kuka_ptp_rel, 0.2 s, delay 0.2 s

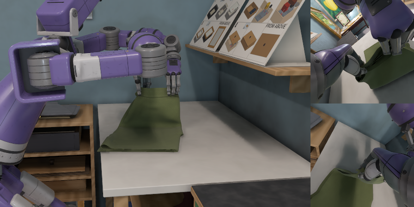R joints 127 10 -84 105 -102 66 -148, 417 162 163, -2 -5 -100, 40 91 -5, 3, tips 13 33 125, 20 50 126, 3 52 126, -13 47 121. L joints -41 136 70 79 144 -71 -76, 539 140 162, -2 -9 -100, 17 98 -9, 0, tips 16 -35 125, 20 -51 126, 4 -49 125, -12 -47 122. Torso joints 345. Base. Camera 174 -1349 463, 19 96 -22, 98 -20 1

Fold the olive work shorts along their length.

R: PTP_REL {A1 0.00, A2 -0.29, A3 -0.06, A4 -0.33, A5 0.01, A6 0.03, A7 -0.05}
R: GRIP(0.0)
L: PTP_REL {A1 -0.10, A2 -0.11, A3 0.02, A4 -0.17, A5 0.06, A6 -0.14, A7 -0.23}
L: GRIP(0.6)
SET_base({forward -6.3, left -30.9, turn_left -0.12})
